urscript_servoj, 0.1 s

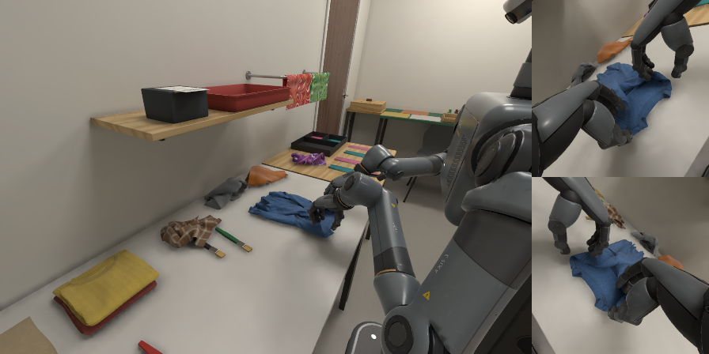R joints -9 53 -38 142 13 -62 40, 392 -126 839, 0 9 -100, 93 37 4, 39, tips 17 19 124, 26 75 124, 6 75 125, -15 75 121. L joints 10 36 -59 133 1 -75 53, 393 4 838, -1 -10 -99, -93 37 -3, 39, tips 17 -19 123, 26 -75 124, 6 -75 124, -15 -75 121. Torso joints 643. Base. Camera 232 672 1317, 47 -77 -43, -85 -53 2
servoj([-0.1519, 0.9187, -0.6573, 2.4766, 0.2190, -1.0757, 0.7052]) # right
rq_move(151) # right
set_thumb([0.017, 0.019, 0.124]) # right
set_index([0.026, 0.075, 0.124]) # right
set_middle([0.006, 0.075, 0.125]) # right
set_ring([-0.015, 0.075, 0.121]) # right
servoj([0.1734, 0.6353, -1.0272, 2.3230, 0.0106, -1.3041, 0.9165]) # left
rq_move(151) # left
set_thumb([0.017, -0.019, 0.123]) # left
set_index([0.026, -0.075, 0.124]) # left
set_middle([0.006, -0.075, 0.124]) # left
set_ring([-0.015, -0.075, 0.121]) # left
set_torso([0.643])
set_base([0.000, 0.000, 0.0000])

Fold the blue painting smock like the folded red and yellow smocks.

servoj([-0.1603, 0.9004, -0.6773, 2.4257, 0.1931, -1.0303, 0.6963]) # right
set_thumb([0.017, 0.020, 0.124]) # right
set_index([0.026, 0.074, 0.124]) # right
set_middle([0.006, 0.074, 0.124]) # right
servoj([0.1548, 0.6382, -1.0359, 2.2788, -0.0105, -1.2476, 0.9189]) # left
